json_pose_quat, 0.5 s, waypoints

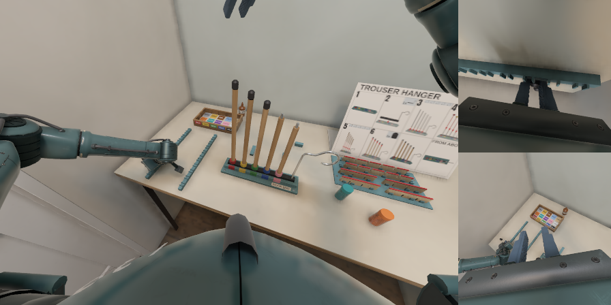R 553 11 1269, 65 37 -67, 49 -87 0, 27. L 528 350 795, 40 63 -67, -84 54 0, 17. Base. Head 3 46. Camera 110 4 1288, 70 3 -72, 5 -100 0
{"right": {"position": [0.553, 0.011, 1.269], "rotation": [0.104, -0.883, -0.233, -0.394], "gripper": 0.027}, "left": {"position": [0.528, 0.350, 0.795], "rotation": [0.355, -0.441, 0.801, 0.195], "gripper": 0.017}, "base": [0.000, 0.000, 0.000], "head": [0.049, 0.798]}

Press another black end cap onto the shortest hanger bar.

{"right": {"position": [0.554, 0.011, 1.269]}, "left": {"position": [0.517, 0.303, 0.859], "rotation": [0.347, -0.365, 0.847, 0.169], "gripper": 0.000}, "head": [0.052, 0.796]}
